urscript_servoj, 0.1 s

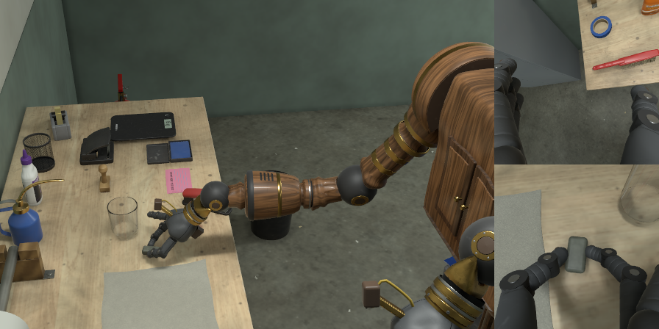R joints 19 20 68 -162 43 -93, 713 -429 32, 70 -9 -71, -8 -100 4, 18, tips 0 -19 144, 23 104 128, 0 17 146, -23 98 132. L joints 11 123 142 -103 59 -45, 467 382 476, 61 22 -76, -15 -91 -39, 126, tips 0 76 145, 23 -74 147, 0 -74 147, -23 -74 147. Torso joints 931. Camera 680 782 1105, -14 -82 -56, -99 16 2
servoj([0.3366, 0.3413, 1.1904, -2.8216, 0.7586, -1.6283]) # right
rq_move(218) # right
set_thumb([0.000, -0.019, 0.144]) # right
set_index([0.023, 0.104, 0.128]) # right
set_middle([0.000, 0.017, 0.146]) # right
set_ring([-0.023, 0.098, 0.132]) # right
servoj([0.1886, 2.1495, 2.4713, -1.7915, 1.0381, -0.7835]) # left
rq_move(0) # left
set_thumb([0.000, 0.076, 0.145]) # left
set_index([0.023, -0.074, 0.147]) # left
set_middle([0.000, -0.074, 0.147]) # left
set_ring([-0.023, -0.074, 0.147]) # left
set_torso([0.931])

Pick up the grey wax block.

servoj([0.2903, 0.4148, 1.3763, -2.7851, 0.8950, -1.5718]) # right
rq_move(248) # right
set_thumb([0.000, 0.002, 0.135]) # right
set_middle([0.000, -0.016, 0.129]) # right
set_ring([-0.023, 0.098, 0.133]) # right
servoj([0.1901, 2.1479, 2.4722, -1.7916, 1.0401, -0.7836]) # left
